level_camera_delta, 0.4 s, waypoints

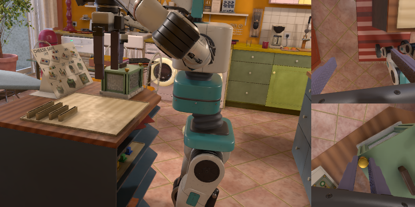R -207 324 1763, -1 100 0, 53 0 -85, 24. L -135 185 847, 0 100 0, 16 0 99, 128. Base. Camera 1356, 2 32 95, 100 -5 0

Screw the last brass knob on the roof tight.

R501500499501515499490 L500500500 B500500500
